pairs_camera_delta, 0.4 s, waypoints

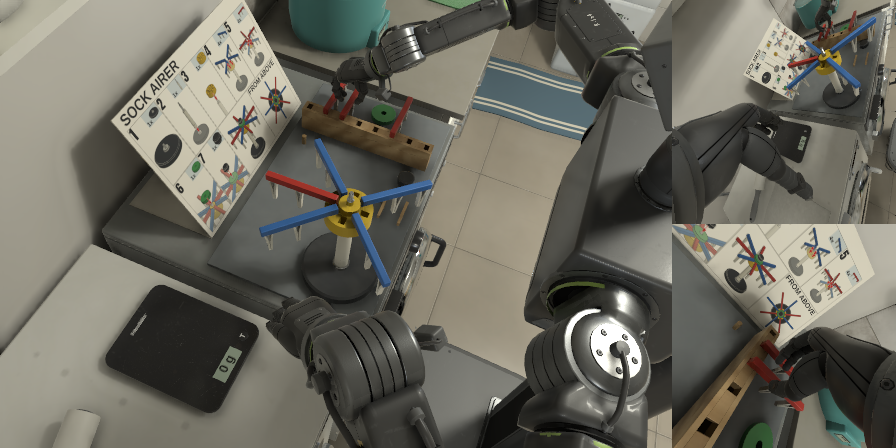R 30 -273 1178, -1 42 91, -92 -36 16, 21, tips 12 22 105, 20 56 105, 5 56 105, -8 34 55, -18 33 50. L -19 144 617, -3 61 79, 51 69 -51, 81, tips 13 10 103, 18 -89 104, 3 -90 105, -11 -90 102, -24 -88 86. Base. Camera 939, 7 -55 -83

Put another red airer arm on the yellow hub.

R: position x=-1 y=+13 z=+24 grip=+1 thumb thumb_x=+0 thumb_y=+0 thumb_z=+0 ring ring_x=+0 ring_y=+0 ring_z=+0 little little_x=+0 little_y=+0 little_z=+0 | L: position x=+0 y=+0 z=+0 thumb thumb_x=+0 thumb_y=+0 thumb_z=+0 | base forward=+0 left=+0 turn_left=+0.0
